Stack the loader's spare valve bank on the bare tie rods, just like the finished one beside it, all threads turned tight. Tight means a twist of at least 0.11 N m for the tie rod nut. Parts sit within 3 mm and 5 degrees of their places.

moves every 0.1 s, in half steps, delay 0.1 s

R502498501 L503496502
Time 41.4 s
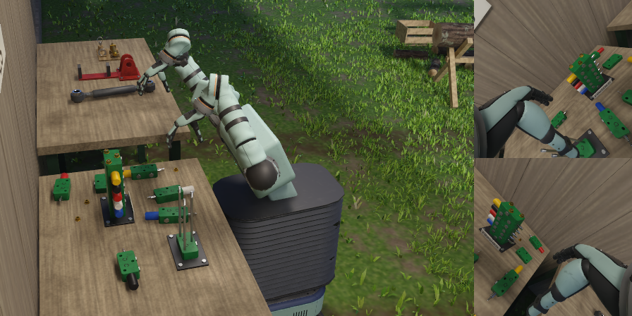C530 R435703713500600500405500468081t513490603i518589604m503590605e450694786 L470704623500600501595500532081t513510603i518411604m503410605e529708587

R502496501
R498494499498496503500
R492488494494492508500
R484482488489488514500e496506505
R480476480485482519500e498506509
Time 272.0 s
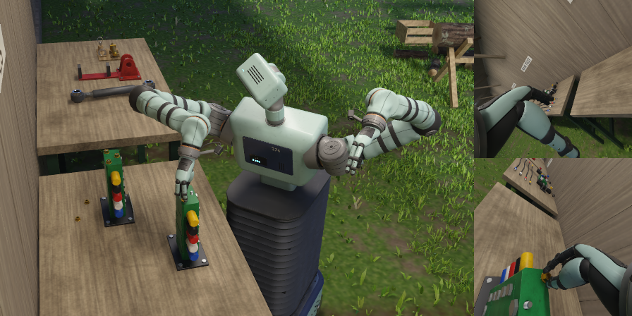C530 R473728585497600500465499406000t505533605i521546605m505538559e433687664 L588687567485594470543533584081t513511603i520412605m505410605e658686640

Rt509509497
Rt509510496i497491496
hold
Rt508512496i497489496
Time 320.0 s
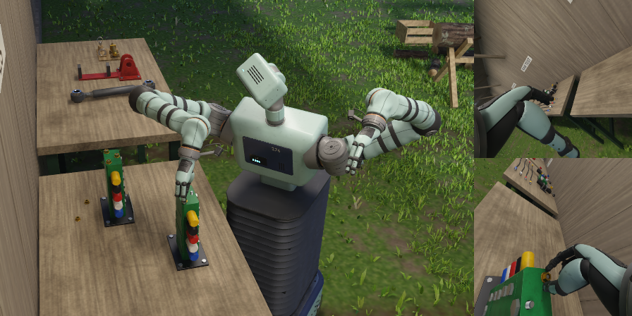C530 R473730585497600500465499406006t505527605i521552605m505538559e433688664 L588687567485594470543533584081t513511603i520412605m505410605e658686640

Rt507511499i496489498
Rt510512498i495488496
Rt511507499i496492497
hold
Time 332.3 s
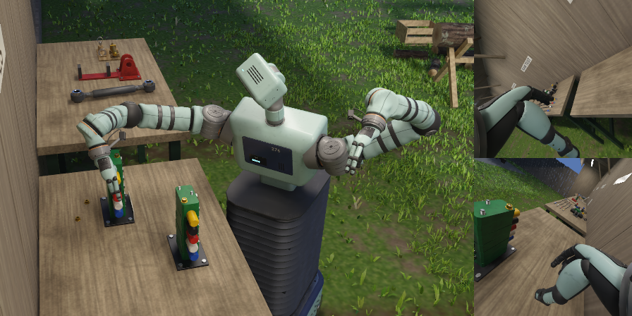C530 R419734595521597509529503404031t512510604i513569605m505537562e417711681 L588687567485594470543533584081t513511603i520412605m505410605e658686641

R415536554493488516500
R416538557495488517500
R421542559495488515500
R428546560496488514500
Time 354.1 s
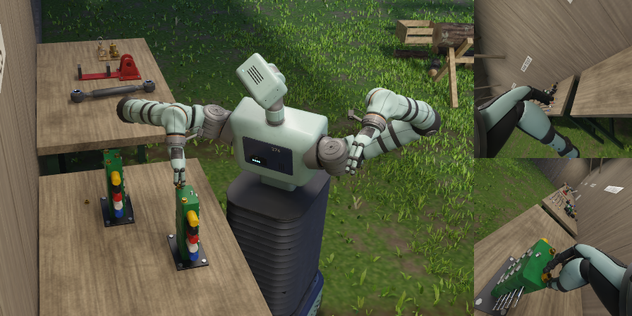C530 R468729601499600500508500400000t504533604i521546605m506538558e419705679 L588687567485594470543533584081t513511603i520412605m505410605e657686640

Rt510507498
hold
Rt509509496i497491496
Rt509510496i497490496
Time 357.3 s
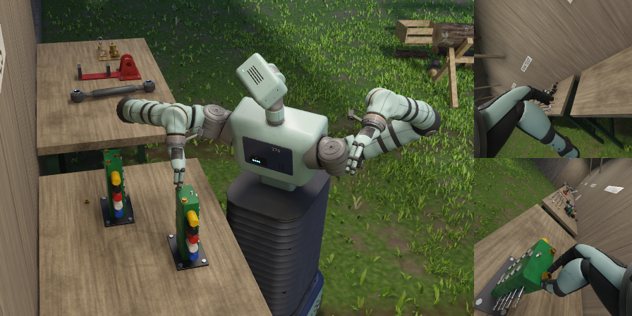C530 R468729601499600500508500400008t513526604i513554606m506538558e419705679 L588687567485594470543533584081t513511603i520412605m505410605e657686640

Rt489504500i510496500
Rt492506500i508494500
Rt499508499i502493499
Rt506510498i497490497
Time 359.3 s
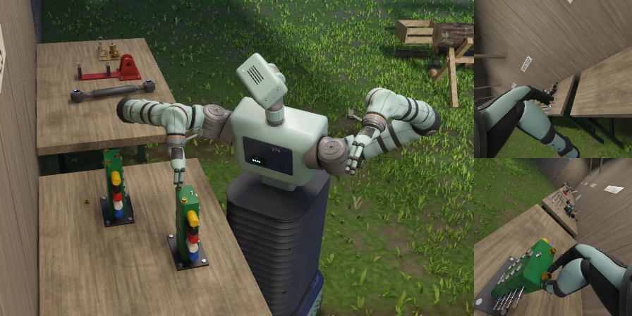C530 R468729601499600500508500400009t512525604i514554606m506538558e419705679 L588687567485594470543533584081t513511603i520412605m505410605e657686640

Rt490505500i509495500
Rt495507499i504494499
Rt503510499i498491498
Rt509512498i495488497
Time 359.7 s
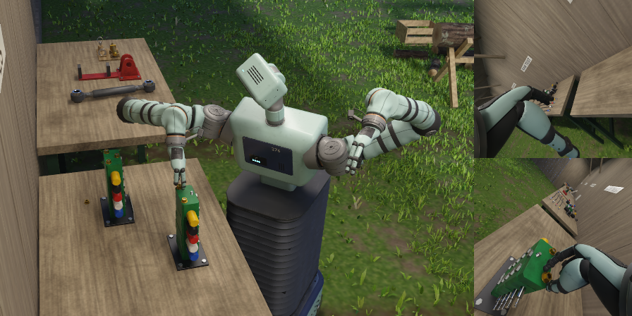C530 R468729601499600500508500400000t502531604i523549606m506538558e419705679 L588687567485594470543533584081t513511603i520412605m505410605e657686640

Rt511508499i495491498
hold
Rt510507498i497493497
hold
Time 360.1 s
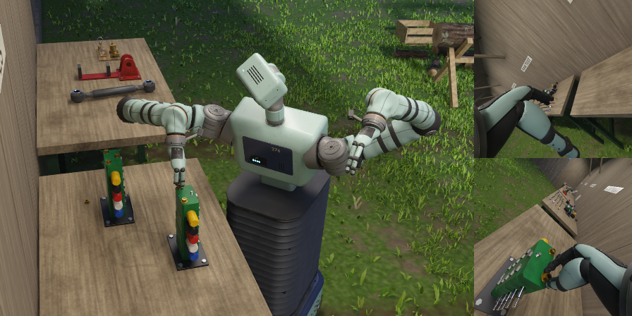C530 R468729601499600499508500400000t506532605i519548606m506538558e419705679 L588687567485594470543533584081t513511603i520412605m505410605e657686640

Rt509510497i497491496
Rt509511496
Ri497490496
Rt508512495
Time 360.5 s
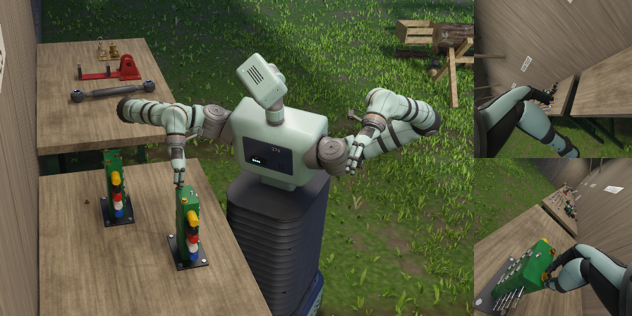C530 R468729601499600499508500400001t509530605i516549606m506538558e419705679 L588687567485594470543533584081t513511603i520412605m505410605e657686640

hold
Rt503500499i499500499
Rt502498500i499503500
Rt501496500i499505500
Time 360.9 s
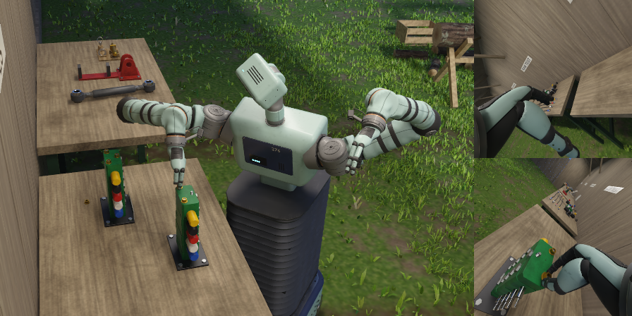C530 R468729601499600500508500400003t512529604i513551606m506538558e419705679 L588687567485594470543533584081t513511603i520412605m505410605e657686640

Rt499497500i500504500
Rt495498500i505502500
Rt491501500i509498500
Rt489504500i510495500
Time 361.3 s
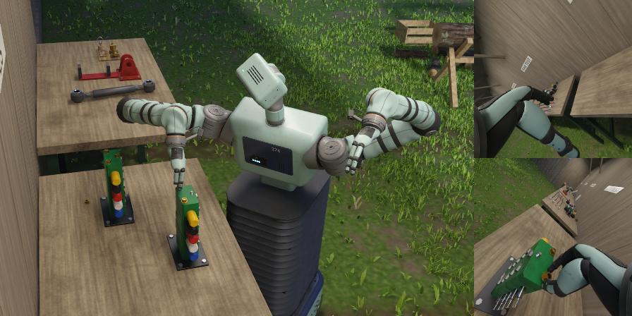C530 R468729601499600500508500400008t510526604i515555606m506538558e419705679 L588687567485594470543533584081t513511603i520412605m505410605e657686640

Rt493506499i506494499
Rt500508499i500492498
Rt507511498i496489497
Rt510512498i495488497
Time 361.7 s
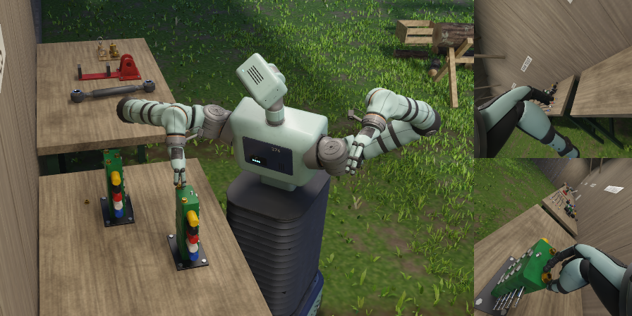C530 R468729601499600500508500400000t503532604i522547605m506538558e419705679 L588687567485594470543533584081t513511603i520412605m505410605e657686640

Rt510507499i496493498
Rt510507499
Rt510507498
Rt509509497i497491496
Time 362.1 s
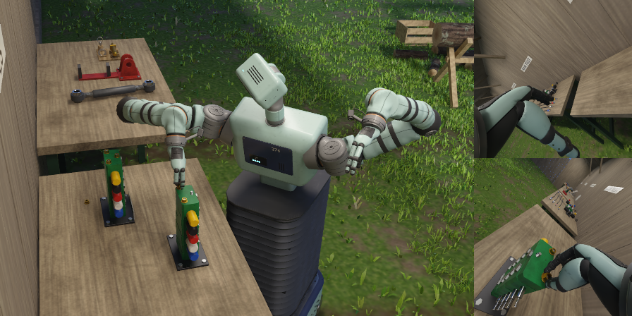C530 R468729601499600500508500400000t506532605i519548606m506538558e419705679 L588687567485594470543533584081t513511603i520412605m505410605e657686640

Rt509510496i497491496
Rt509511496i497490496
hold
Ri499489496
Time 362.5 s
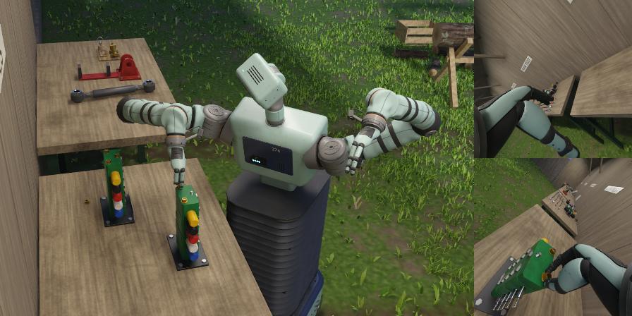C530 R468729601499600500508500400001t509530604i516549606m506538558e419705679 L588687567485594470543533584081t513511603i520412605m505410605e657686640

Rt507513495
Rt503499500i498502500
Rt502496500i498505500
Rt501495500
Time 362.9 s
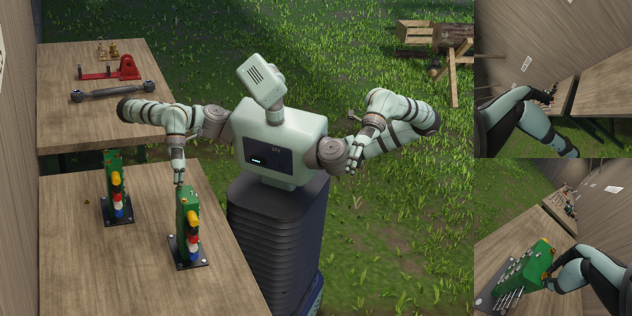C530 R468729601499600500508500400003t512529605i514551606m506538558e419705679 L588687567485594470543533584081t513511603i520412605m505410605e657686640

Rt497497499i502503499
R499498502t493500500i507500500
Rt490504500i510497500
Rt491505500i509495500
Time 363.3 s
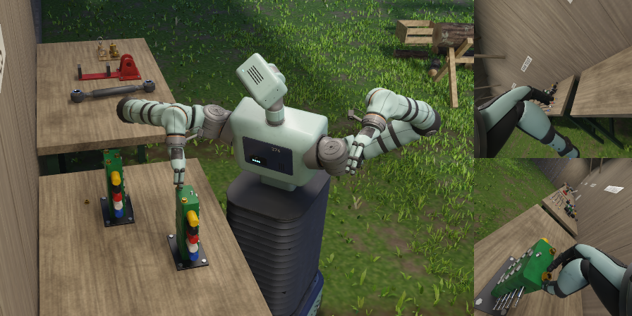C530 R468729601499600500508500400008t508526604i517554606m506538558e419705679 L588687567485594470543533584081t513511603i520412605m505410605e657686640

Rt497507499i503493499
Rt504510499i497490498
Rt509512498i494488497
Rt510508499i495492498
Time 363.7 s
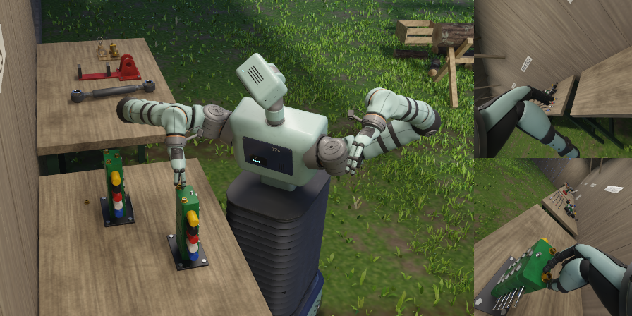C530 R467729601499600500508500400000t504533604i522547605m506538558e419705679 L588687567485594470543533584081t513511603i520412605m505410605e657686640

Rt510507499
Rt510507498
hold
Rt509510496i497491496
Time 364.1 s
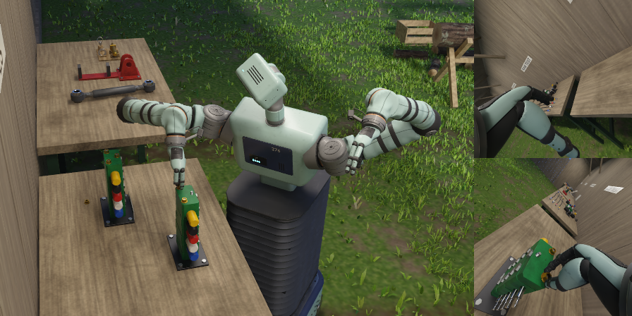C530 R467729601499600500508500400000t507531605i519548606m506538558e419705679 L588687567485594470543533584081t513511603i520412605m505410605e657686640

Ri497490496
Ri497489495
Rt508512495
hold
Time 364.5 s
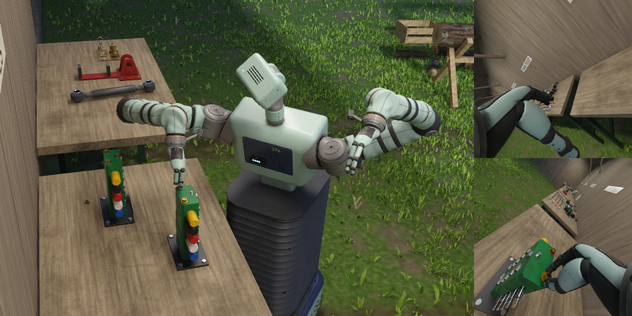C530 R467729601499600500508500400002t510530605i515550606m506538558e419705679 L588687567485594470543533584081t513511603i520412605m505410605e657686640

Rt503500500i499501500
Rt502497500i499503500
Rt501496500i499505500
R501498503t499497499i501503499
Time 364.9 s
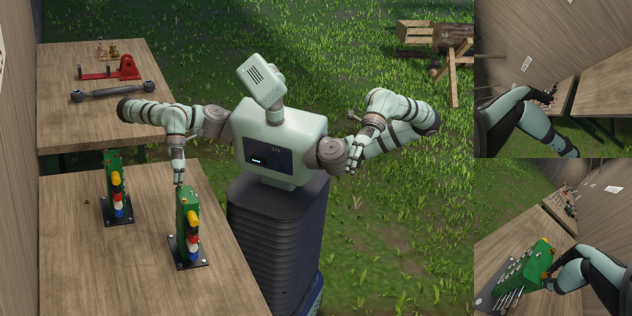C530 R467729601499600500508500400005t513528605i513552606m506538558e419705679 L588687567485594470543533584081t513511603i520412605m505410605e657686640

Rt493499500i505501500
Rt490502500i509498500
Rt489505500i509495500
Rt495506500i506494500
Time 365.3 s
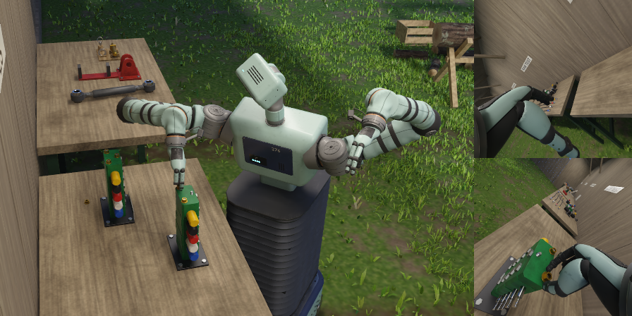C530 R468729601499600500508500400007t506527604i520553606m506538558e419705679 L588687567485594470543533584081t513511603i520412605m505410605e657686640

Rt502509499i500492499
Rt508511498i495489497
Rt509511497i494488496
Rt510507499i496493498
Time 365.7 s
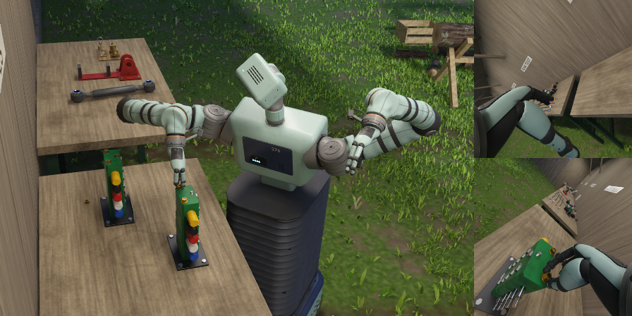C530 R468729601499600500508500400000t504533604i521546605m506538558e419705679 L588687567485594470543533584081t513511603i520412605m505410605e657686640

hold
Rt510508498
Ri497491496
Rt509510496
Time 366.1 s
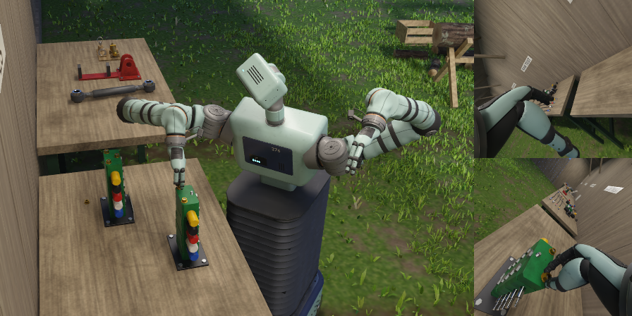C530 R468729601499600499508500400000t507531605i519548606m506538558e419705679 L588687567485594470543533584081t513511603i520412605m505410605e657686640

Ri497490495
Rt509512495
Ri499489496
hold
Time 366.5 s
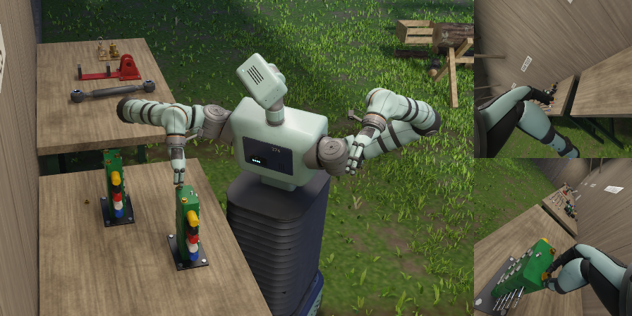C530 R468729601499600500508500400002t510530604i515549606m506538558e419705679 L588687567485594470543533584081t513511603i520412605m505410605e657686640

Rt502498500i498502500
Rt502495500i498505500
Rt500495500
Rt496497500i503503500
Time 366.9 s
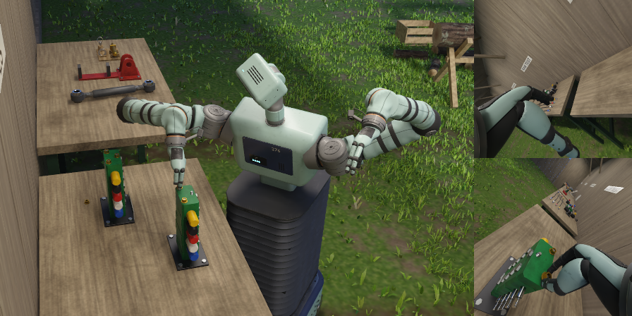C530 R468729601499600500508500400006t513527604i513553606m506538558e419705679 L588687567485594470543533584081t513511603i520412605m505410605e657686640

Rt491501500i508499500
Rt489505500i510496500
Rt492506500i507494500
Rt499508499i502493499
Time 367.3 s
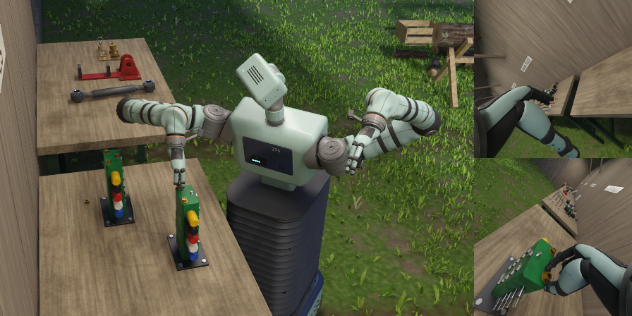C530 R468729601499600500508500400005t504527605i521552606m506538558e419705679 L588687567485594470543533584081t513511603i520412605m505410605e657686640

Rt506510498i497490497
Rt510512497i495488496
Rt511507499i496492498
hold
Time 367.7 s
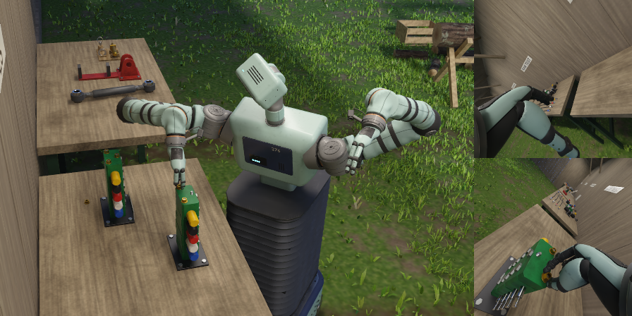C530 R468729601499600500508500400000t504534604i521547605m506538558e419705679 L588687567485594470543533584081t513511603i520412605m505410605e657686640

Rt510507498i497492497
Ri496491496
Rt509509497
Rt509510496
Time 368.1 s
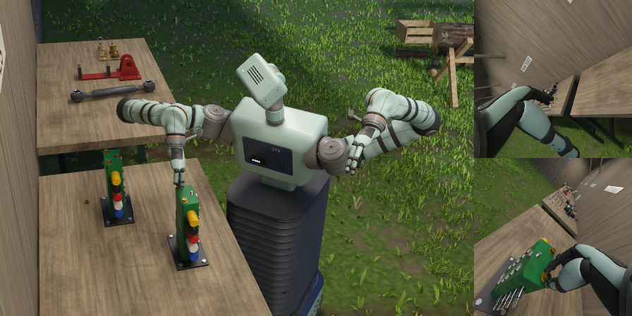C530 R468729601499600500508500400000t507531605i518548606m506538558e419705679 L588687567485594470543533584081t513511603i520412605m505410605e657686640

Rt508512496i498489496
Rt508512495
hold
Rt502499499i498501499
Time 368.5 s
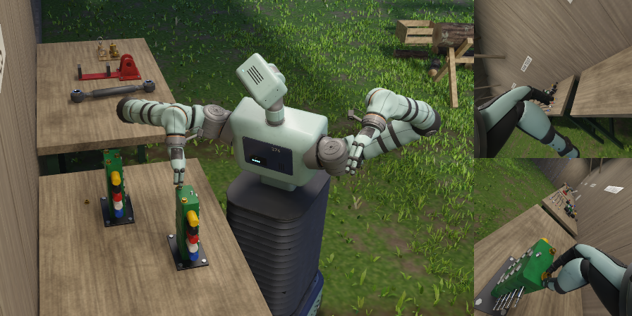C530 R468729601499600500508500400002t512530604i514550606m506538558e419705679 L588687567485594470543533584081t513511603i520412605m505410605e657686640

Rt502496500i499504500
Rt501496500i499505500
Rt498497500i502503500
Rt493500500i506500500
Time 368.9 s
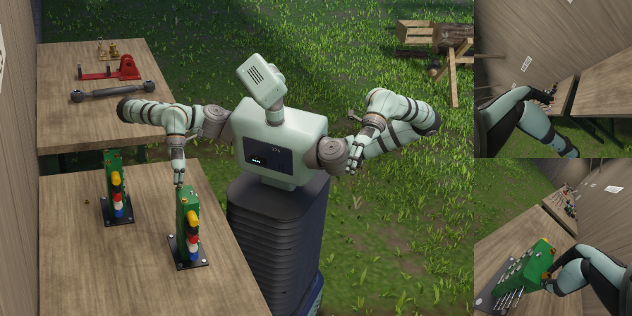C530 R468729601499600500508500400007t513526604i513554606m506538558e419705679 L588687567485594470543533584081t513511603i520412605m505410605e658686640

Rt489503500i509497500
Rt490505500i509495500
Rt496507499i505494499
Rt503509499i499491498
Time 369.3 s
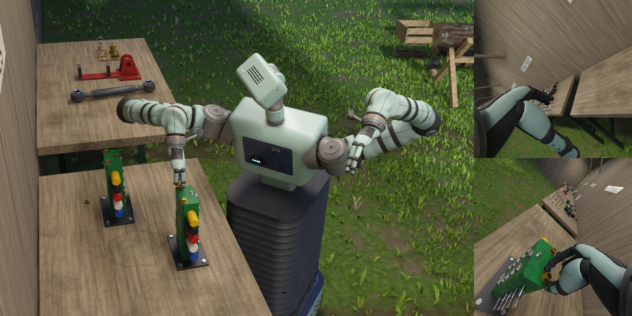C530 R468729601499600500508500400004t503529604i523551606m506538558e419705679 L588687567485594470543533584081t513511603i520412605m505410605e657686640

Rt509512498i495488496
Rt511508499i495491497
Ri496493498
hold
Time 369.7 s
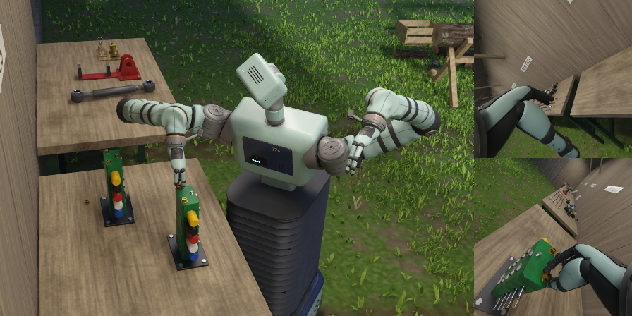C530 R468729601499600500508500400000t505533604i521547605m506538558e419705679 L588687567485594470543533584081t513511603i520412605m505410605e657686640

Rt509508498i497492497
Rt509509497i497491496
Rt509510496i497490496
Ri497490496
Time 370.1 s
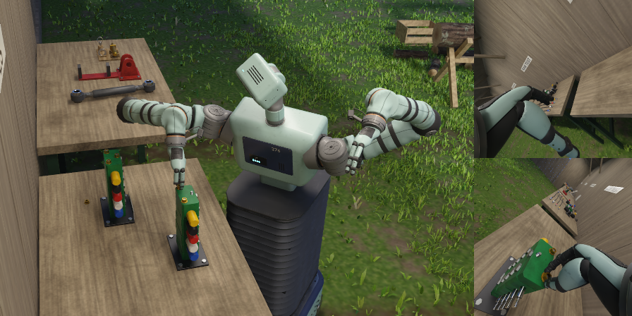C530 R468729601499600500508500400000t508531605i518549606m506538558e419705679 L588687567485594470543533584081t513511603i520412605m505410605e657686640

Rt508512495
hold
Rt503500500i498501500
Rt502498500i498503500
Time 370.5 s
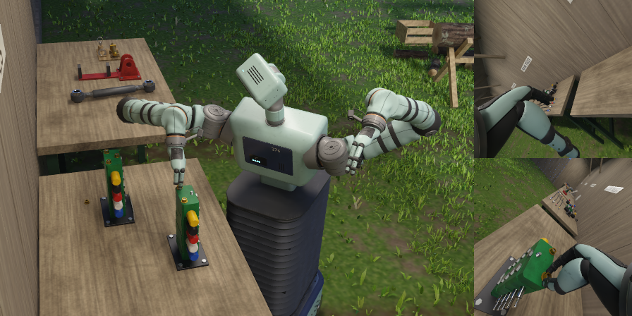C530 R468729601499600500508500400002t512530604i515550606m506538558e419705679 L588687567485594470543533584081t513511603i520412605m505410605e657686640

Rt502495500i498505500
Rt500496499i500503499
Rt495498499i504502499
Rt491502500i509498500
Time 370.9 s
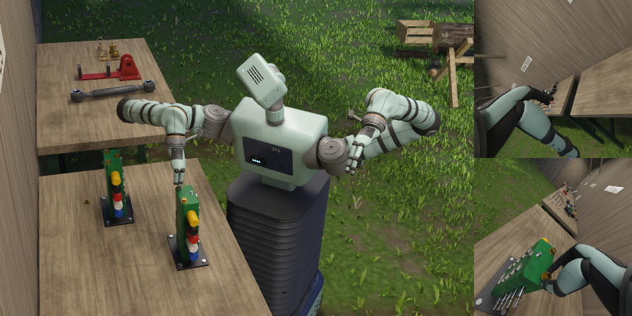C530 R468729601499600500508500400008t513525604i513554605m506538558e419705679 L588687567485594470543533584081t513511603i520412605m505410605e657686640

Rt489505500i510496500
Rt493506500i507494500
Rt500508499i500492499
Rt507511499i496489498
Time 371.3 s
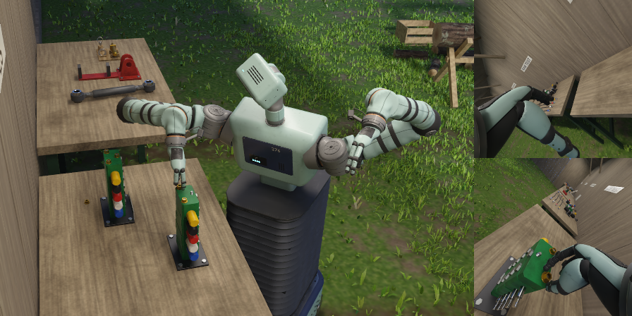C530 R468729601499600500508500400002t502530604i524550605m506538558e419705679 L588687567485594470543533584081t513511603i520412605m505410605e657686640

Rt510512498i495488496
Rt510507499i496492497
hold
Rt510507498i496493497
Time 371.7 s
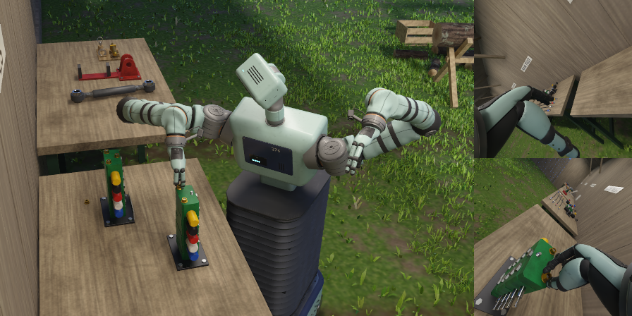C530 R468729601499600500508500400000t505533604i521546605m506538558e419705679 L588687567485594470543533584081t513511603i520412605m505410605e657686640

Rt510508497
Rt509510496i496491496
Rt509511496
Ri497489496
